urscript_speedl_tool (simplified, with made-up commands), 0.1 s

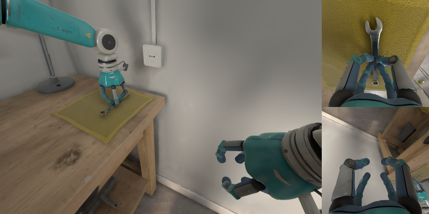R 142 248 137, -16 91 39, -70 -38 61, 39, tips 0 -26 123, 26 0 123, 0 26 123, -26 0 123. L -175 287 441, 0 100 0, 93 0 38, 12, tips 0 12 123, 14 0 123, 0 -14 123, -13 0 123. Base. Camera 317, 0 59 81, 100 0 0

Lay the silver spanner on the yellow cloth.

right: speedl(in_tool([0.000, 0.000, 0.000, 0.00, 0.00, 0.00]), a=5)
right: rq_move(175)
right: set_thumb([0.000, 0.000, 0.000])
right: set_index([0.000, 0.000, 0.000])
right: set_middle([0.000, 0.000, 0.000])
right: set_ring([0.000, 0.000, 0.000])
left: speedl(in_tool([-0.002, 0.001, 0.036, 0.00, 0.00, 0.00]), a=5)
left: rq_move(255)
left: set_thumb([0.000, 0.000, 0.000])
left: set_index([0.000, 0.000, 0.000])
left: set_middle([0.000, 0.000, 0.000])
left: set_ring([0.000, 0.000, 0.000])
set_base([0.000, 0.000, 0.00])
